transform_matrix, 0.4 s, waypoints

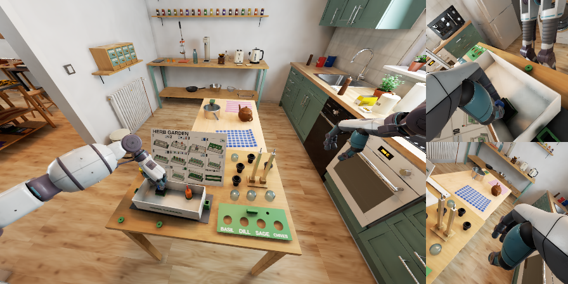R 597 -404 344, 0 0 -100, 98 18 0, 35, tips 21 30 153, 34 85 155, 9 86 154. L 530 330 74, 0 0 -100, 31 95 0, 4, tips 22 -40 153, 24 -72 154, 9 -55 79. Base. Camera 161 10 714, 75 9 -65, 12 -99 0
right matrix: -0.183 0.983 0.001 0.597 0.983 0.183 -0.001 -0.404 -0.001 0.001 -1.000 0.344; gripper: 0.035; thumb: 0.021 0.030 0.153; index: 0.034 0.085 0.155; middle: 0.009 0.086 0.154
left matrix: -0.951 0.310 0.002 0.530 0.310 0.951 0.001 0.330 -0.002 0.002 -1.000 0.074; gripper: 0.004; thumb: 0.022 -0.040 0.153; index: 0.024 -0.072 0.154; middle: 0.009 -0.055 0.079
base: 0.000 0.000 0.000

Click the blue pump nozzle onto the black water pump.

right matrix: -0.189 0.982 0.000 0.597 0.982 0.189 0.002 -0.404 0.002 0.001 -1.000 0.344
left matrix: -0.953 0.304 0.002 0.530 0.304 0.953 0.000 0.330 -0.002 0.000 -1.000 0.073; gripper: 0.006; thumb: 0.022 -0.039 0.153; index: 0.024 -0.074 0.154
base: -0.001 0.000 0.000
